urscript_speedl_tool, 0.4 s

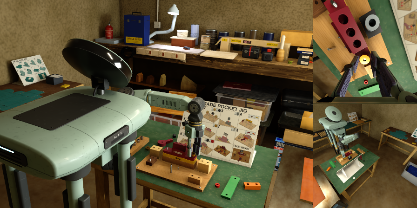R 197 748 1277, 0 100 0, 82 0 57, 33. Base. Camera 1691, 1 36 93, 100 -2 0

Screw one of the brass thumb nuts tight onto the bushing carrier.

speedl(in_tool([-0.001, -0.002, 0.000, 0.00, 0.00, -0.45]), a=5)
rq_move(217)
set_base([0.000, 0.000, 0.000])
